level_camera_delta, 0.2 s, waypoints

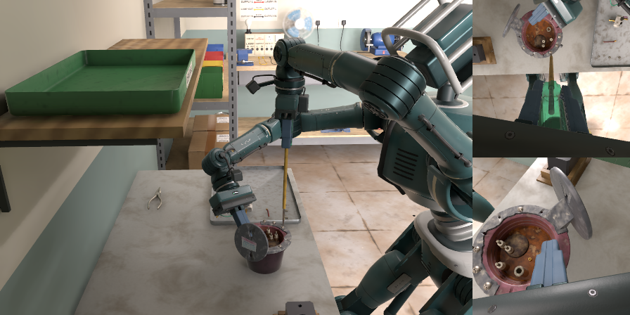R 25 603 919, 40 69 -60, -77 -10 -63, 0. L 119 368 963, 0 100 1, 23 -1 97, 23. Base. Camera 703, 0 39 92, 100 1 0

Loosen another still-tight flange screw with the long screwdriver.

R499506501502500500500 L499500499500551500477
